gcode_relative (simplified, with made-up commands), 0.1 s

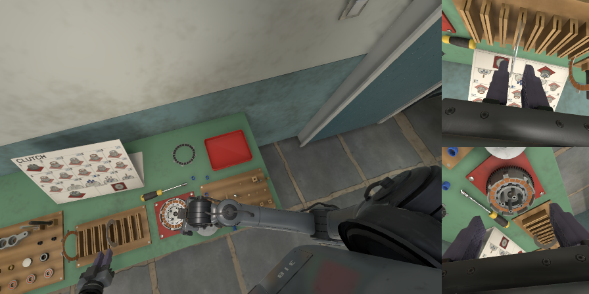R 306 45 981, 21 26 -94, -70 71 5, 94. L 403 379 902, 65 -27 -71, 38 92 0, 22. Base. Head -39 69. Camera 203 -36 1774, 28 -23 -93, -64 -77 0

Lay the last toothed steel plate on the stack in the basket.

T2 G91 G1 X3.4 Y-1.5 Z-4.0
